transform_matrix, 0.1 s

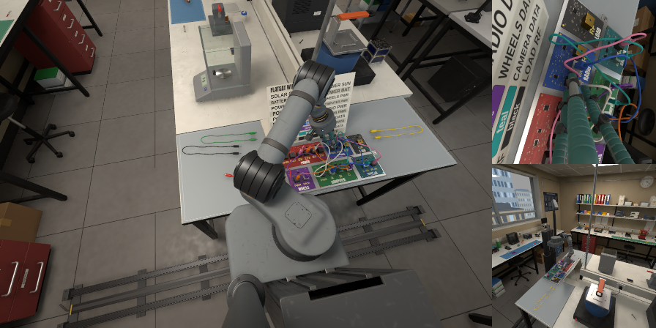R 448 -345 925, -19 -52 -83, -29 -78 55, 27. Base. Camera 3 157 1708, 46 -8 -89, -17 -98 0
matrix: 0.938 -0.286 -0.195 0.448 -0.346 -0.782 -0.518 -0.345 -0.004 0.554 -0.833 0.925; gripper: 0.027
base: 0.000 0.000 0.000

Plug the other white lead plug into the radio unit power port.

matrix: 0.939 -0.285 -0.195 0.453 -0.345 -0.782 -0.519 -0.331 -0.005 0.554 -0.833 0.940
